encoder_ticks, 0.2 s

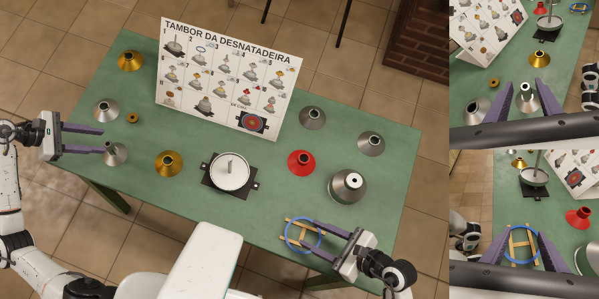R joints -21 49 31 131 -81 81 -44, 345 -244 78, 32 70 -64, 91 -41 0, 58. L joints 22 58 11 83 -79 100 -62, 471 403 119, 31 -70 -64, -91 -41 0, 48. Torso joints 328. Camera 118 -45 1210, 35 7 -93, 22 -98 0
1813,2608,2406,3543,1125,2971,1551,58,2302,2703,2175,2989,1152,3184,1337,48,328

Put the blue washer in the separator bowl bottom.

1801,2598,2390,3536,1105,2964,1532,58,2302,2703,2175,2989,1152,3184,1337,48,328
